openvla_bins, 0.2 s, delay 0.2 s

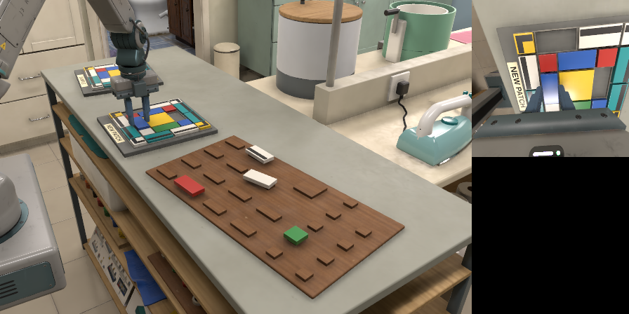R -258 -102 1211, 1 87 49, 86 -26 44, 31. Base. Camera 561, 0 -86 -51

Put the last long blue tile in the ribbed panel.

128 128 128 128 128 128 50 128 128 128
